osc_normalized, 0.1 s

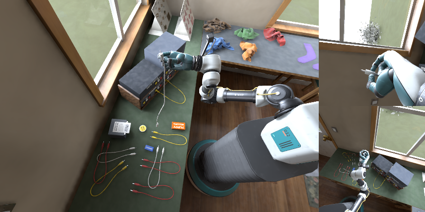R 551 -370 642, 88 32 35, 45 -81 -38, 1, tips 17 35 106, 19 57 108, 7 45 64, -10 43 57, -22 42 51. Base. Camera 658 54 1054, -13 -46 -88, -98 20 3

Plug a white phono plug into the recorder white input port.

[0.000, 0.000, 0.000, 0.000, 0.000, 0.000, 1.00, 0.000, 0.000, 0.000, 0.000, 0.000, 0.000, 0.000, 0.000, 0.000, 0.000, 0.000, 0.000, 0.000, 0.000, 0.000, 0.000, 0.000, 0.000]
